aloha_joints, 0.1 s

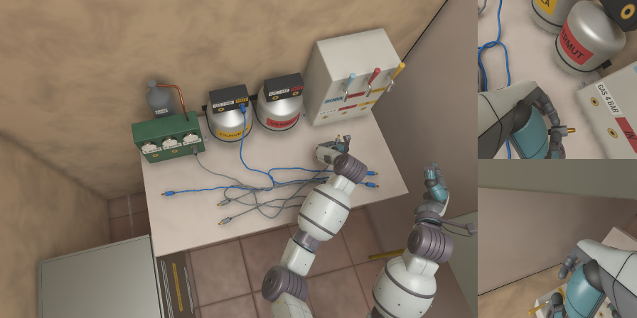R joints 17 -24 -5 126 -31 -57 139, 697 -123 358, 95 18 25, 31 -61 -73, 17, tips 24 32 133, 25 85 136, 9 54 93. L joints 44 10 -30 81 4 -78 140, 869 75 73, 67 -49 -56, -9 -80 60, 3, tips 22 -39 134, 28 -69 137, 9 -55 81. Torso joints 560. Base. Camera 311 420 1243, 36 3 -93, 9 -100 0
[0.762, 0.171, -0.515, 1.418, 0.066, -1.356, 2.437, 0.03, 0.022, -0.039, 0.134, 0.028, -0.069, 0.137, 0.009, -0.055, 0.081, 0.304, -0.415, -0.091, 2.197, -0.545, -0.994, 2.423, 0.14, 0.024, 0.032, 0.133, 0.025, 0.085, 0.136, 0.009, 0.054, 0.093, 0.560, 0.000, 0.000, 0.000]

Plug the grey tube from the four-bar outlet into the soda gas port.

[0.798, 0.117, -0.463, 1.336, 0.053, -1.395, 2.538, 0.00, 0.027, -0.060, 0.124, 0.032, -0.049, 0.123, 0.009, -0.055, 0.081, 0.305, -0.414, -0.092, 2.196, -0.545, -0.994, 2.423, 0.14, 0.024, 0.032, 0.133, 0.025, 0.085, 0.136, 0.009, 0.054, 0.092, 0.560, 0.000, 0.000, 0.000]
